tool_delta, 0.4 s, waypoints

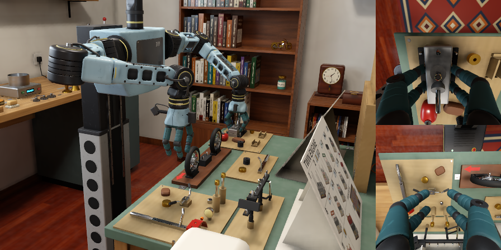R -21 403 1055, 0 100 0, 41 0 91, 32, tips 19 -24 131, 19 24 131, -19 24 131, -19 -24 131. L 244 534 1712, 0 100 0, 91 0 -41, 38, tips 19 27 131, 19 -28 132, -19 -28 131, -19 27 131. Base. Camera 1370, 1 29 96, 100 -2 0

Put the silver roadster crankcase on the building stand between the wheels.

R500500500499499500501t500500500i500499499m500499499r500501499 L498500481500500500484t500472488i500543477m500542478r500458478 B500500500
